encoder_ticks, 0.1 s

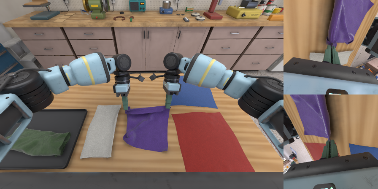R joints 99 23 -83 73 103 -105 -37, 482 -128 919, -49 5 -87, 87 0 -49, 3. L joints 104 17 -91 70 109 -98 -36, 477 77 916, -48 -5 -87, -88 2 48, 3. Torso joints 446. Base. Head 0 49. Camera 169 0 1357, 66 0 -75, 0 -100 0
3179,2306,1100,2877,3219,858,1629,3,3228,2237,1007,2850,3289,931,1642,3,446,0,0,2048,2047,2602

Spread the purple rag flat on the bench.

3172,2280,1094,2813,3200,862,1586,6,3217,2208,1004,2780,3275,928,1600,6,446,0,0,2048,2048,2601
